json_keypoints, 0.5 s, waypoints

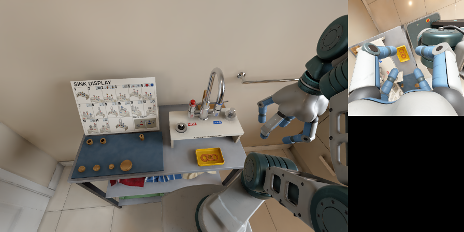R 252 -173 350, 0 0 -100, -42 91 0, 65, tips 0 -42 157, 42 0 157, 0 42 157, -42 0 157. Base. Head -5 50. Camera 17 156 723, 64 -6 -77, -9 -100 0
{"arm": {"points": [251.6, -172.5, 470.4, 269.4, -210.9, 350.4, 233.8, -134.1, 350.4], "thumb": [0.0, -41.6, 157.3], "index": [42.3, 0.0, 157.3], "middle": [0.0, 42.0, 157.3], "ring": [-41.6, 0.0, 157.0]}, "base": [0.0, 0.0, 0.000], "head": [-0.088, 0.873]}

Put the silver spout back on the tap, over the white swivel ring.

{"done": true}
